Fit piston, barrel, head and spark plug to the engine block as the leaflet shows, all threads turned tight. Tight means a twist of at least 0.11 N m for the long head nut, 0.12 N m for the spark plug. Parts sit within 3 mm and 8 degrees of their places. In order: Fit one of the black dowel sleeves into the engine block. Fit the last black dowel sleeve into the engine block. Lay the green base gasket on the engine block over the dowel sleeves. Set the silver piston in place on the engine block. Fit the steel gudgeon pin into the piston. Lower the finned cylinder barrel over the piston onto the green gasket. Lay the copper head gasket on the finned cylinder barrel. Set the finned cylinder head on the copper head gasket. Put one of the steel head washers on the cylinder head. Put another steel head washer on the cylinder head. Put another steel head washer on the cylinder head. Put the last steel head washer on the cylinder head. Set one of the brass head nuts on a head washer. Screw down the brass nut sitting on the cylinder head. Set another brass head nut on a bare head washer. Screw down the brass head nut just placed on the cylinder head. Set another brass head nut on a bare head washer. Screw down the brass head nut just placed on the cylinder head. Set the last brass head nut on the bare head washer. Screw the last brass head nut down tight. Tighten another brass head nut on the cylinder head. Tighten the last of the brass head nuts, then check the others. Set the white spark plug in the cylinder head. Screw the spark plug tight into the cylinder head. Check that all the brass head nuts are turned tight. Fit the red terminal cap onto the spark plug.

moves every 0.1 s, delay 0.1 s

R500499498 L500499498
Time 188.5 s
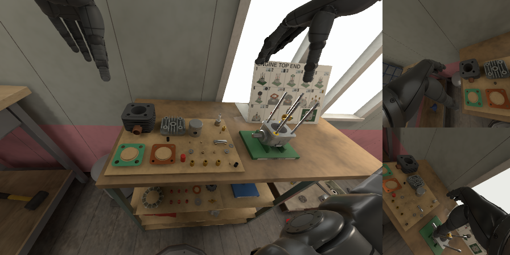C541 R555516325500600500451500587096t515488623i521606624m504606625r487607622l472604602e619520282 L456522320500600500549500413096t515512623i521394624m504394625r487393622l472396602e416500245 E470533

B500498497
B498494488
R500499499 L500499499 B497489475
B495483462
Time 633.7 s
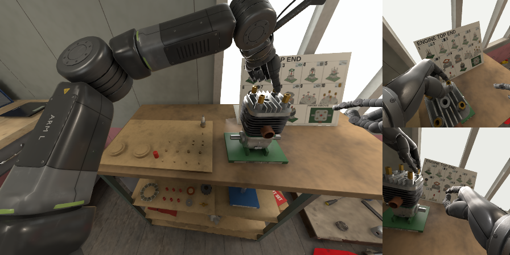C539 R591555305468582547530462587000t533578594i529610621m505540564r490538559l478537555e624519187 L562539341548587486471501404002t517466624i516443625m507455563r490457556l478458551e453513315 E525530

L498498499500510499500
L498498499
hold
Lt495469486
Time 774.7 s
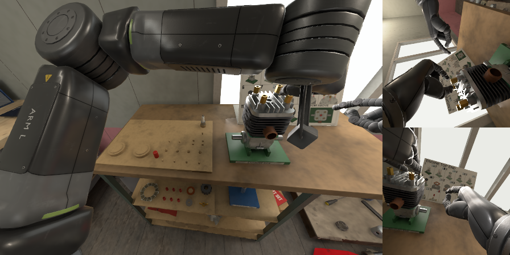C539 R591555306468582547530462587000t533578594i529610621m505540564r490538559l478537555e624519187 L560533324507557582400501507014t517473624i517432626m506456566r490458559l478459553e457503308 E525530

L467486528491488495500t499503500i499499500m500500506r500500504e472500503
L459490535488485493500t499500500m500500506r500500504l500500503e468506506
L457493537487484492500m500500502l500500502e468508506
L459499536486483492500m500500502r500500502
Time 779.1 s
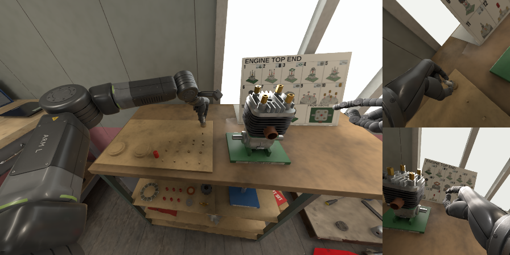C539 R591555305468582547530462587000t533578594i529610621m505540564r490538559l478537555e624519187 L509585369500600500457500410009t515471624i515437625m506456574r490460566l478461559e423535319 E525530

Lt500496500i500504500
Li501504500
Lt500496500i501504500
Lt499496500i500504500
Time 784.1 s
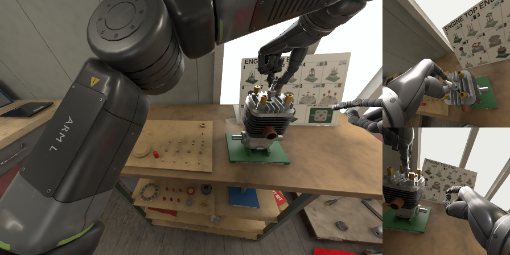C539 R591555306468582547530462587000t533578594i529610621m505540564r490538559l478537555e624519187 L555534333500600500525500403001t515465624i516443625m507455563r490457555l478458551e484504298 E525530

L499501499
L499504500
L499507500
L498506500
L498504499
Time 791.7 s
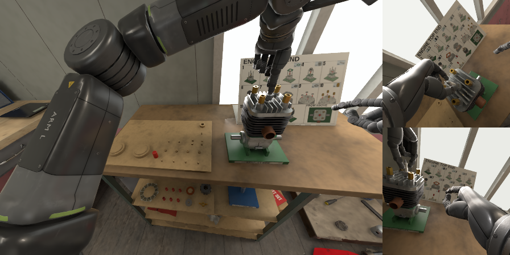C539 R591555306468582547530462587000t533578594i529610621m505540564r490538559l478537555e623519188 L552535335500600501449500414011t519472625i516436625m506456574r490459566l479461560e463508311 E525530

L524499474t498499499e526494490
L534500495t500502500e535500491
L529500513e528506496
L498499528e501507505
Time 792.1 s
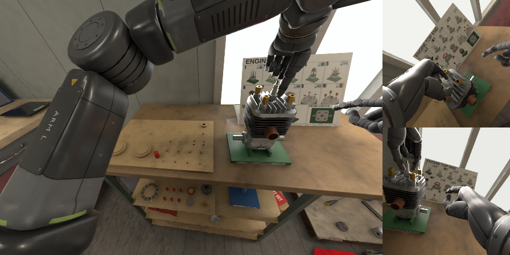C539 R591555306468582547530462587000t533578594i529610621m505540564r490538559l478537555e624519187 L560536331500600500449500414010t515471624i515434625m506456574r490459566l479461560e470508308 E525530

L472498525e477505510
L462498504e466500509
L469499484e474497504
L495498474t490499500e499493496
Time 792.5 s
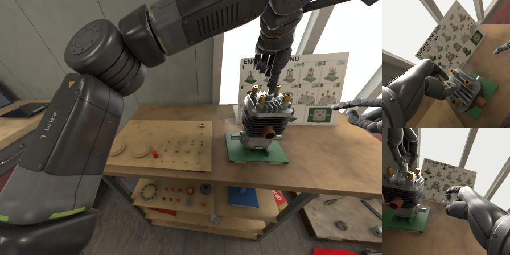C539 R591555306468582547530462587000t533578594i529610621m505540564r490538559l478537555e623519188 L552536335500600501449500414011t520472624i516436625m506456574r490459566l479461560e463509311 E525530

L524500474t497500500e526496491
L535500494e535499490
L529500513
L498498528t500500501
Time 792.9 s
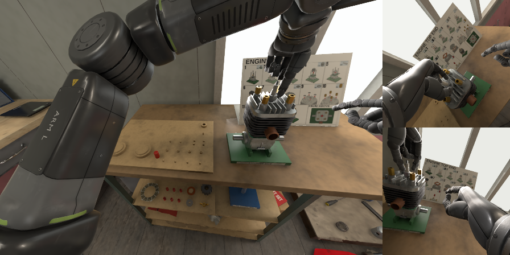C539 R591555306468582547530462587000t533578594i529610621m505540564r490538559l478537555e624519187 L560536330500600500449500414011t514471624i515434626m506456574r490459566l479461560e468507308 E525530

L471498524t501500500
L461499504
L469500484
L496499474t490498499e499492495
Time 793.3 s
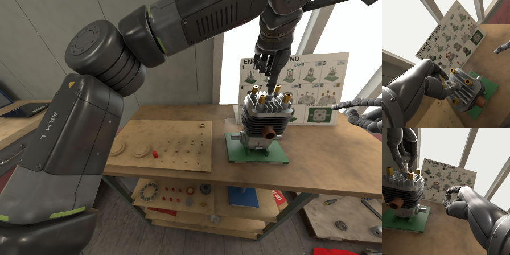C539 R591555306468582547530462587000t533578594i529610621m505540564r490538559l478537555e623519187 L551536335500600500449500414011t520472625i516436625m506456574r490459566l479461560e463509311 E525530

L525499475t497500500e526492489
L535499495
L529500513
L498499528
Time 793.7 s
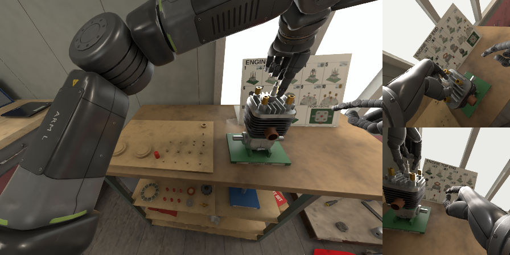C539 R591556306468582547530462587000t533578594i529610621m505540564r490538559l478537555e624519187 L561536332500600500449500414011t515472624i515435625m506456574r490459566l479461560e471508308 E525530

L472499525
L462498504
L469499483e473494502
L496498473t491497499e498491494
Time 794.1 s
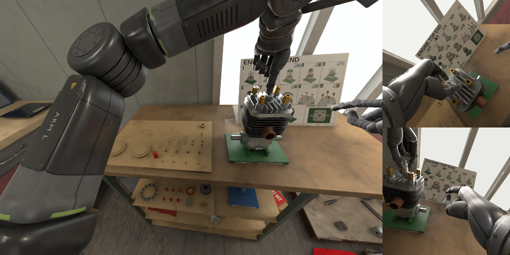C539 R591555306468582547530462587000t533578594i529610621m505540564r490538559l478537555e624519188 L552536335500600500449500414012t518473625i516436625m506456574r490459566l479461560e463509311 E525530

L525499474t499499500e526493489
L535500495
L530500513
L498499528
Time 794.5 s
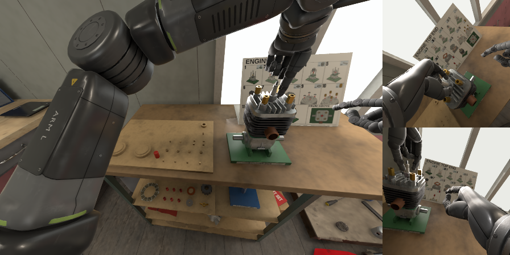C539 R591555306468582547530462587000t533578594i529610621m505540564r490538559l478537555e624519187 L561535331500600500449500414011t515471624i515434625m506456574r490459566l479461560e471508308 E525530

L472499527
L469499518
hold
Lt488496499
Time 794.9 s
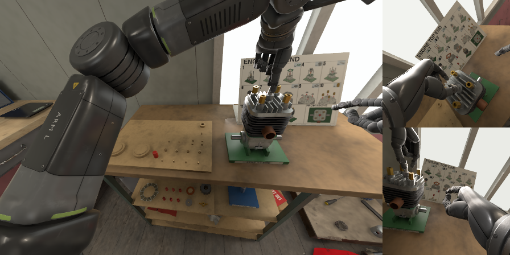C539 R591555306468582547530462587000t533578594i529610621m505540564r490538559l478537555e624519188 L554535338500600500449500414016t523477626i516436625m506456574r490459566l479461560e465509311 E525530

Lt495496499
Lt499499500
hold
hold
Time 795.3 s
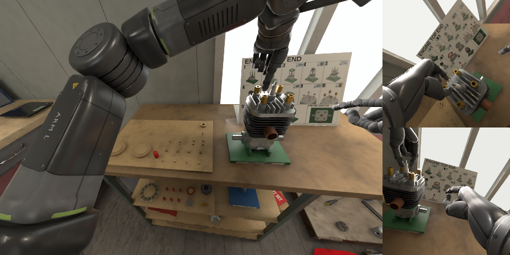C539 R591555306468582547530462587000t533578594i529610621m505540564r490538559l478537555e624519187 L554536339500600500449500414010t515471625i516436625m506456574r490459566l479461560e464509311 E525530

L498497498
hold
hold
hold
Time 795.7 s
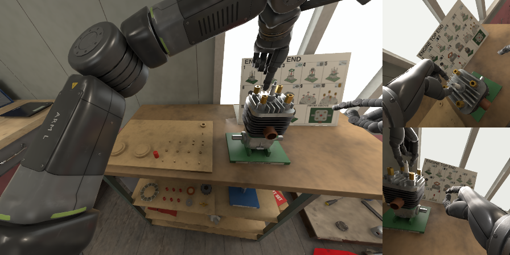C539 R591555306468582547530462587000t533578594i529610621m505540564r490538559l478537555e624519187 L554535338500600500449500414010t515471625i516436625m506456574r490459566l479461560e464509311 E525530

L491499485e491495499
L486499472e484492498
L501498467e501491494
L523499475e525496491
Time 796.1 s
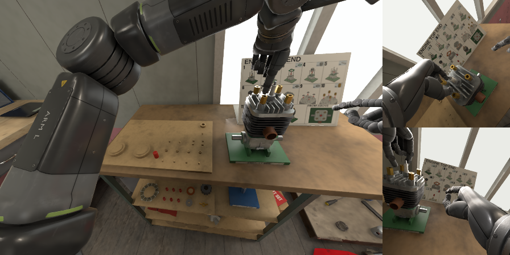C539 R591555306468582547530462587000t533578594i529610621m505540564r490538559l478537555e624519187 L552535330500600501449501414009t515470624i515435625m506456574r490459566l479461560e462507310 E525530

L533500496e535500491
L531501513i501508499
L500499528
L472499525i500501500
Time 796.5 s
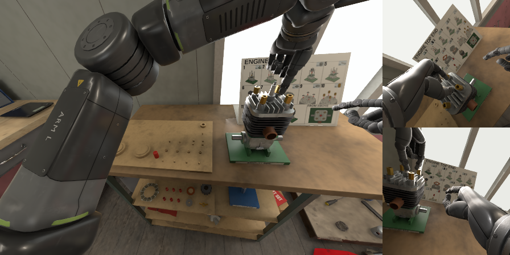C539 R591555306468582547530462587000t533578594i529610621m505540564r490538559l478537555e623519187 L561535333499600500449500414010t515471625i515435625m506456574r490459566l479461560e470507308 E525530

L461498504
L470499483i500499500e474494502
L497498473t490498499
L525499473t498499499
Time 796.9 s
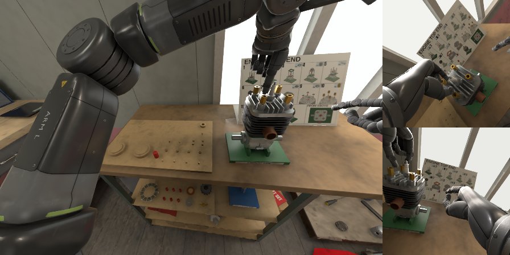C539 R591555306468583547530462588000t533578594i529610621m505540564r490538559l478537555e625519187 L552535330501600501449501414009t515470624i515436625m506456574r490459566l479461560e462507310 E525530

L535500495
L531500512
L500499527
L472499524e476504510
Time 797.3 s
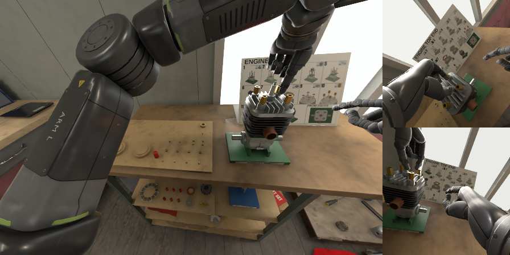C539 R591555306468582547530462587000t533578594i529610621m505540564r490538559l478537555e623519187 L560535334499600500449500414010t515471624i515435625m506456574r490459566l479461560e470508309 E525530

L461498504e465498508
L469499483e474494502
L496499473t490500500e500494496
L525499474t498500500e526494490
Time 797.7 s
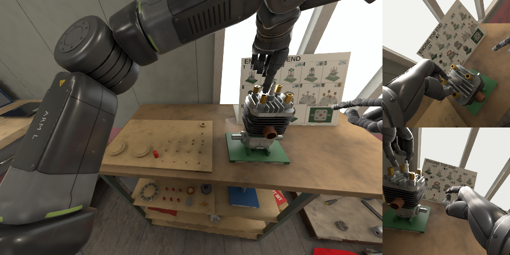C539 R591555306468583547530462588000t533578594i529610621m505540564r490538559l478537555e624519187 L550535332501600500449501414009t516470624i515436625m506456574r490459566l479461560e461507310 E525530

L535500495
L532500512
L500499527
L472499524
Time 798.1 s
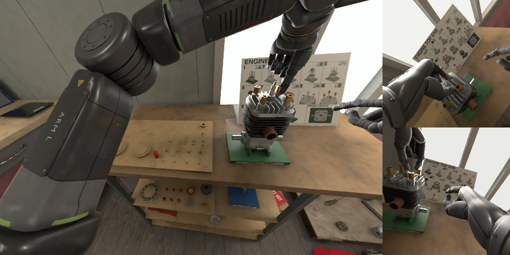C539 R591555306468582547530462587000t533578594i529610621m505540564r490538559l478537555e623519188 L561535333499600500449500414011t515471624i515435625m506456574r490459566l479461560e470507308 E525530

L462498503
L469499483e474494502
L496499473t490499500e499491494
L525499474t498500500
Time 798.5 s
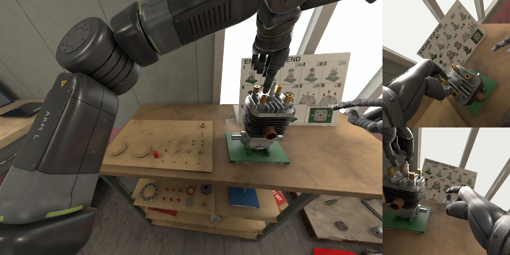C539 R591555306468583547530462588000t533578594i529610621m505540564r490538559l478537555e624519187 L550535332501600501449501414010t516471624i515436625m506456574r490459566l479461560e461508310 E525530

L535500495
L532500512
L500500527
L472498524
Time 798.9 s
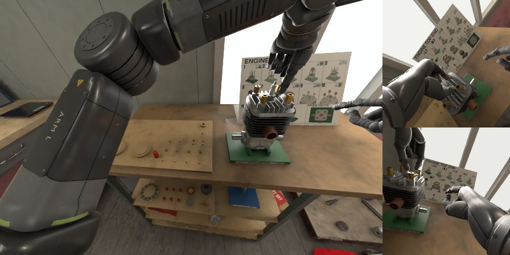C539 R591555306468582547530462587000t533578594i529610621m505540564r490538559l478537555e623519187 L561535332499600500449500414011t514471624i515435625m506456574r490459566l479461560e470507308 E525530

L462498503e466498508
L469499483e473493502
L496499473t491498500e499492495
L525499475t498499500e527494490
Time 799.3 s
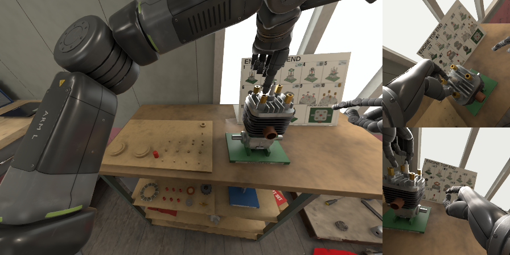C539 R591555306468582547530462587000t533578594i529610621m505540564r490538559l478537555e624519187 L550535332501600501449501414009t516470624i515436625m506456574r490459566l479461560e461507310 E525530

L535500496
L533500511t501500500
L501500527
L472498524
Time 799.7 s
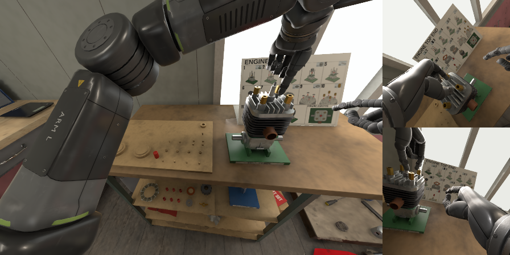C539 R591556306468582547530462587000t533578594i529610621m505540564r490538559l478537555e623519187 L560536334499600500449500414010t515471624i515436625m506456574r490459566l479461560e470508309 E525530

L461498503
L469499483t492501500e474494502
L497498473
L525499474
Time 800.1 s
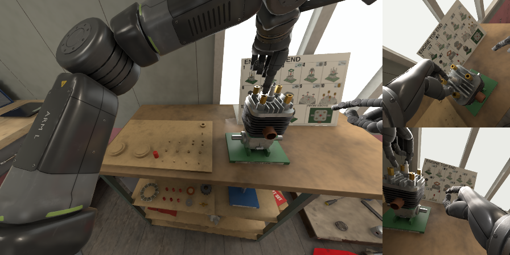C539 R591555306468583547530462588000t533578594i529610621m505540564r490538559l478537555e624519187 L550535332501600501450501414009t516470624i515436625m506456574r490459566l479461560e461508310 E525530

L535500495
L531500512
L500499527
L472498524e476503509
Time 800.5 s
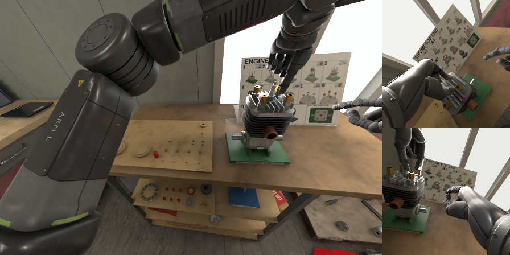C539 R591555306468582547530462587000t533578594i529610621m505540564r490538559l478537555e623519187 L561535333499600500449500414011t515471624i515435625m506456574r490459566l479461560e470507308 E525530

L461498503e465499509
L469499483e472495503
L497499473t491498499e499494496
L525499474t498499500e527493489
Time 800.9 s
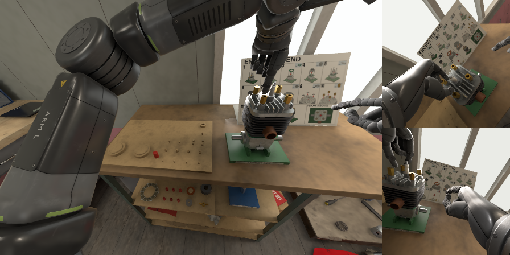C539 R591555306468583547530462588000t533578594i529610621m505540564r490538559l478537555e625519187 L552535330501600501449501414010t515471624i515436625m506456574r490459566l479461560e462507310 E525530

L535500495
L532500512t501500500
L500500527
L473498524
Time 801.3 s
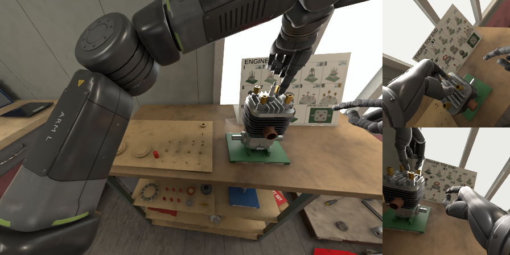C539 R591555306468582547530462587000t533578594i529610621m505540564r490538559l478537555e623519187 L561535333499600500449500414010t515471624i515435625m506456574r490459566l479461560e470507308 E525530

L470498507
L484499492t492501500
L496499488t490501500e499494496
L506499489t495499500
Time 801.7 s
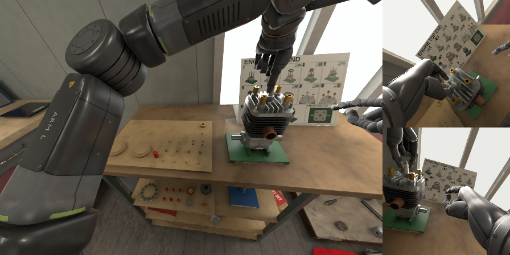C539 R591555306468582547530462587000t533578594i529610621m505540564r490538559l478537555e624519187 L554535334500600500449501414011t516472624i515436625m506456574r490459566l479461560e464509310 E525530

Lt498500500
Lt499499500
hold
hold
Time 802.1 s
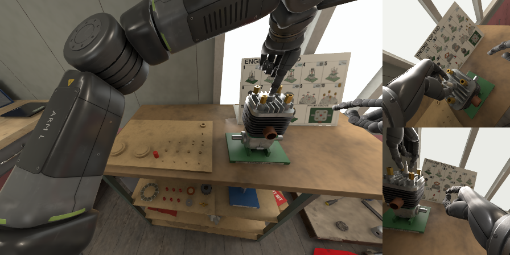C539 R591555306468582547530462587000t533578594i529610621m505540564r490538559l478537555e624519187 L556535332500600500449500414010t514471624i515436625m506456574r490459566l479461560e466507309 E525530

hold
L499499499
hold
L499500500
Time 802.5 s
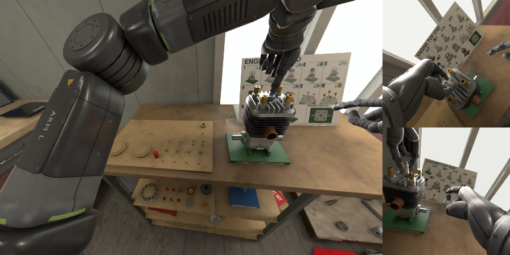C539 R591555306468582547530462587000t533578594i529610621m505540564r490538559l478537555e624519187 L556535332500600500449500414010t515471624i515436625m506456574r490459566l479461560e466507309 E525530

L498500501
hold
hold
hold
L499506500500499500500t500503500i499497500
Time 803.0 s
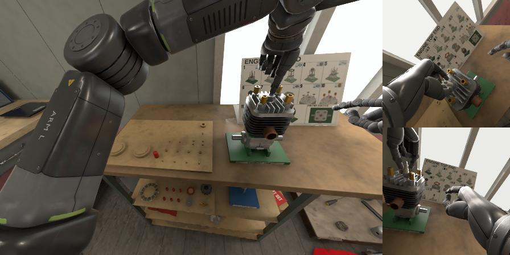C539 R591555306468582547530462587000t533578594i529610621m505540564r490538559l478537555e624519187 L556536332500600500449500414010t515471624i515436625m506456574r490459566l479461560e466507309 E525530

L499512500500498500500
L498514500
L498511499i500499500
L498507499
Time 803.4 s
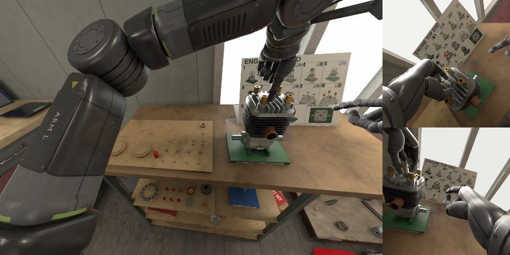C539 R591555306468582547530462587000t533578594i529610621m505540564r490538559l478537555e624519187 L556540333500600500451500413014t515474624i515433625m506456574r490459566l479461560e465509310 E525530

hold
hold
Lt500497500i500502500
L498501499t500495500i500505500
Lt500495500
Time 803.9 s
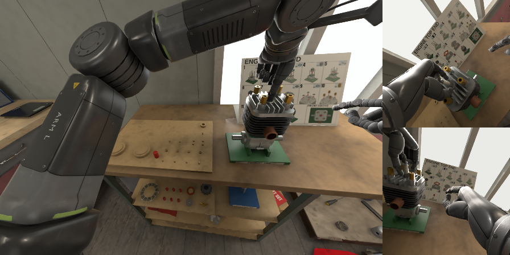C539 R591555306468582547530462587000t533578594i529610621m505540564r490538559l478537555e624519187 L556541333500600501451501413012t515472624i515434625m506456573r490459566l479461560e465509311 E525530

Lt501500500i500505500
Lt500501500i500505500
Lt500496499i500503499
Lt501488497i502510497m500500499r500500498l500500498
Lt502482495i503516494m500500497r500500497
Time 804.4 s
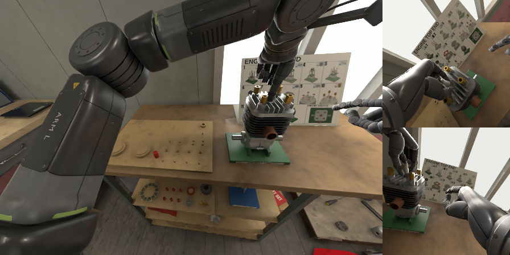C539 R591555306468582547530462587000t533578594i529610621m505540564r490538559l478537555e624519187 L555541333500600500451501413008t515470624i515439625m506456573r490459565l479461559e465509311 E525530

Lt502481494i503517493r500500497l501500497
Lt502481494i503518493m500500497r500500497
Lm500500497r500500497l501499498
Lm500500497r500500497l500500498
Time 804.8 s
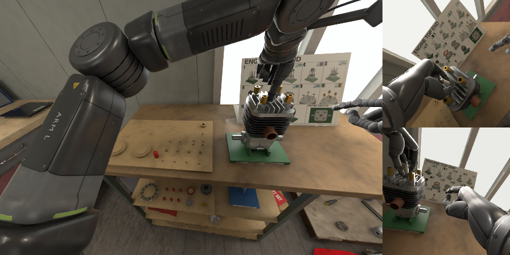C539 R591555306468582547530462587000t533578594i529610621m505540564r490538559l478537555e624519187 L555541333500600500451500413007t515469624i516439625m507456570r490459562l479461556e465509311 E525530

Lm500500497r500500497l500500498
hold
Lm500500497r500499497l500499498
L499500499500502500500
L499499499500505500500i502517494m500500497l500499498
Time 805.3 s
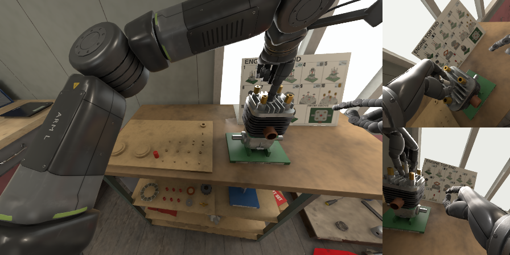C539 R591555306468582547530462587000t533578594i529610621m505540564r490538559l478537555e624519187 L555541333500600500451500413007t515469624i516439625m507456566r490459559l479460553e465509311 E525530

L498499499500509500500
L498500499500512500500m500499498r500499499l500499499
L498500500500512499500
L499500500500510500500
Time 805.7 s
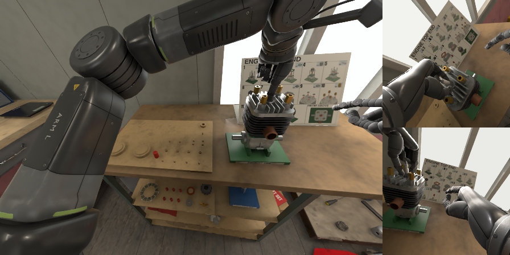C539 R591555306468582547530462587000t533578594i529610621m505540564r490538559l478537555e624519187 L555541333500600500442500419007t516469624i515439625m507455563r490458557l478459552e463511312 E525530

L499499499500506500500
L499500499500503500500
hold
hold
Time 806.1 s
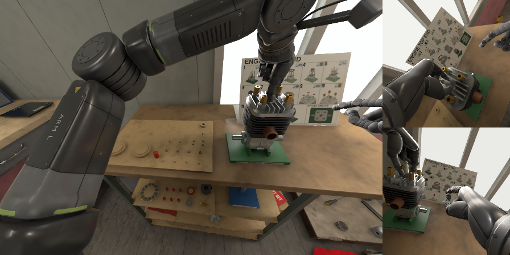C539 R591555306468582547530462587000t533578594i529610621m505540564r490538559l478537555e624519187 L555541333500600500434500425007t516469624i515439625m507454563r490458556l478458551e462513313 E525530

L499500500500503500500
L499500500500506500500
L499500499500509500500
L499500499500510500500
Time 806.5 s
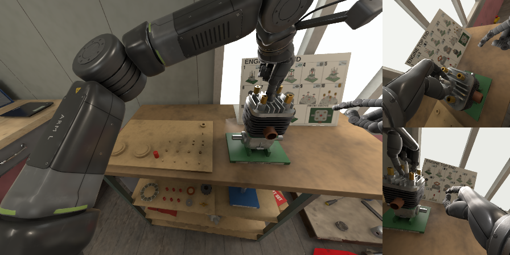C539 R591555306468582547530462587000t533578594i529610621m505540564r490538559l478537555e624519187 L555541333500600501431500427007t517469624i515439625m507454563r490458556l478458551e461513314 E525530

L499499499500510500500t499482494i503518493r499499499
L499499499500508500500
hold
hold
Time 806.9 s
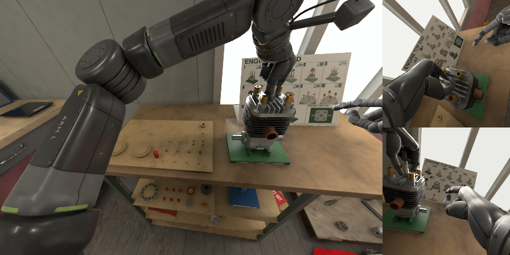C539 R591555306468582547530462587000t533578594i529610621m505540564r490538559l478537555e624519187 L555541333500600501423500436007t517469624i515439625m507454563r490457556l478458551e460515315 E525530

hold
L499500499500503499500e498499500
L499500499500507499500
L499499499500510500500
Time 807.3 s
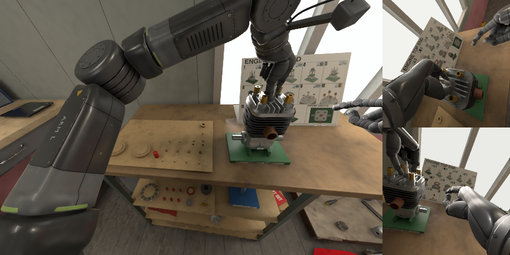C539 R591555306468582547530462587000t533578594i529610621m505540564r490538559l478537555e624519187 L556541333500600501420501440007t517469624i515439625m507454563r490457556l478458551e459515315 E525530

L499500499499511500500t497482494
L499500499500509500500
L499499499500507500500
hold
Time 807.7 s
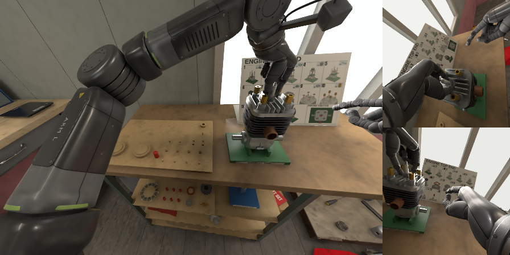C539 R591555306468582547530462587000t533578594i529610621m505540564r490538559l478537555e624519187 L556541333500600500413500450007t517469624i515439625m507454563r490457556l478458551e459517316 E525530

hold
hold
L499500499500504500500
L499500499500507500500
L499499499500510500500
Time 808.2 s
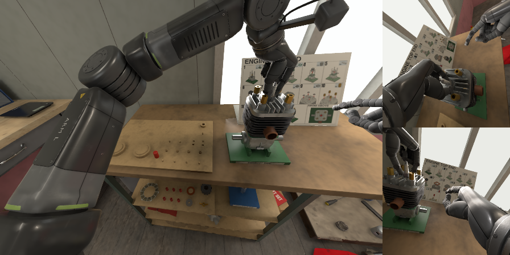C539 R591555306468582547530462587000t533578594i529610621m505540564r490538559l478537555e624519187 L556541333500600500412500453007t517469624i515439625m507454563r490457556l478458551e459518316 E525530

L499499499500511500500t495482494
L499500499500510500500
L499500499500507499500
L499499499500504499500
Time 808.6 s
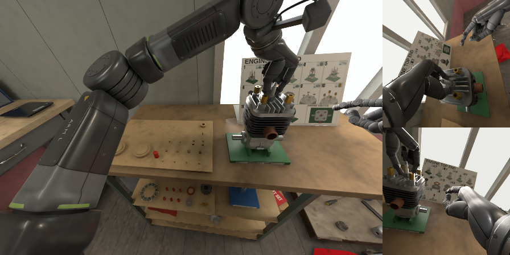C539 R591555306468582547530462587000t533578594i529610621m505540564r490538559l478537555e624519187 L556541333500600500406500465007t518469624i515439625m507454563r490457556l478458551e459520317 E525530

L499499499500502500500
hold
hold
L499500499500504500500
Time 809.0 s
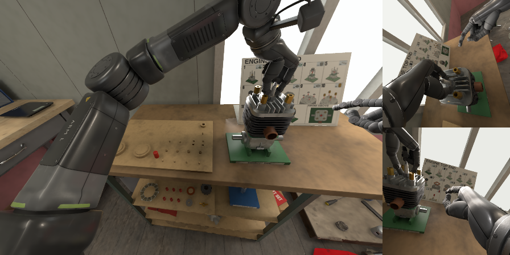C539 R591555306468582547530462587000t533578594i529610621m505540564r490538559l478537555e624519187 L556541333500600500405500467007t518469624i515439625m507454563r490457556l478458551e460521318 E525530

L499500499500507500500t493482494
L499500499500510500500
L499499499500511500500
L499499499500510500500
